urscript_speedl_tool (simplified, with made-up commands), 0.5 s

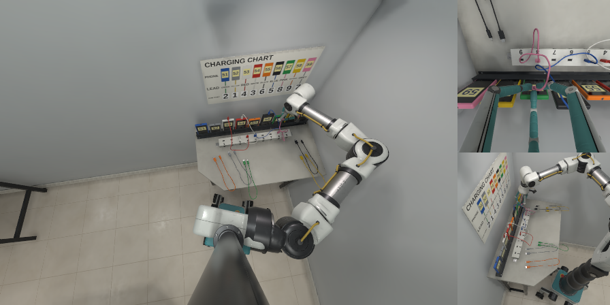R 340 934 589, -2 99 16, -93 -8 35, 7, tips 0 -10 199, 9 6 199, -8 4 199. Base. Camera 1079, 0 93 36, 100 0 0

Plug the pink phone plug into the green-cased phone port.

speedl(in_tool([-0.005, 0.005, 0.002, -0.01, -0.01, 0.00]), a=5)
rq_move(255)
set_thumb([0.000, 0.000, 0.000])
set_index([0.000, 0.000, 0.000])
set_middle([0.000, 0.000, 0.000])
set_base([0.000, 0.000, 0.000])
